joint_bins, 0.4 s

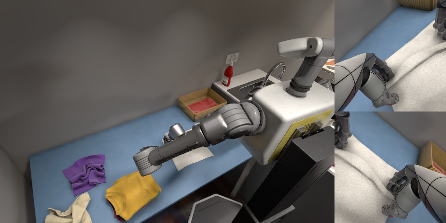R joints 52 18 -100 98 21 -74 104, 461 64 32, -20 -2 -98, 97 12 -21, 43, tips 14 21 134, 25 80 135, 7 81 135, -11 81 131. L joints 16 54 -66 113 10 -62 77, 453 267 33, -20 -1 -98, -98 -3 20, 44, tips 14 -21 134, 25 -81 135, 7 -81 135, -11 -81 132. Torso joints 907. Base. Camera -290 688 1081, 68 -33 -66, -40 -92 5

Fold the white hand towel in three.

122 130 122 143 116 119 131 106 128 128 128 128 128 128 128 128 128 128 128 128 116 133 126 141 115 127 128 107 128 128 128 128 128 128 128 128 128 128 128 128 128 128 128 128
